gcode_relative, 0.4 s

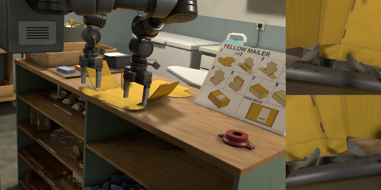R 445 -155 42, -1 5 -100, 20 -98 -5, 90. L 393 114 42, 1 -5 -100, 20 -98 5, 90. Base. Camera -338 -1216 454, 59 76 -29, 80 -59 8

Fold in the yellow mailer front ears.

T1 G91 G1 X-1.3 Y6.5 Z-15.1 A0.1 B0.0 C0.0 S90.3
T2 G91 G1 X1.4 Y-6.8 Z-14.4 A-0.1 B-0.2 C0.1 S89.8
